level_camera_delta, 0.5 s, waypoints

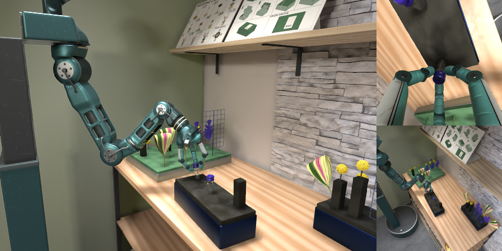R 32 351 923, 27 96 2, -83 22 52, 24, tips 0 -19 153, 18 10 152, -19 11 152. Base. Camera 489, 0 21 98, 100 -1 0

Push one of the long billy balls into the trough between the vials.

R466390600500481497519t500489500i508505500m492505500 B500500500
